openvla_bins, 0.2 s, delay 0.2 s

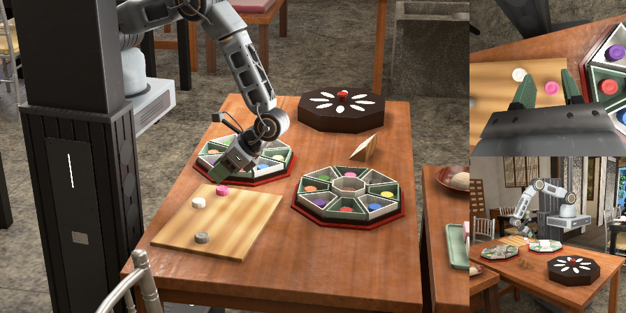R -39 35 1721, -67 59 45, 24 -41 88, 45. Base. Camera 834, -2 -91 -42

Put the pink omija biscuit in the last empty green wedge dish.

128 137 132 127 129 128 115 128 128 128
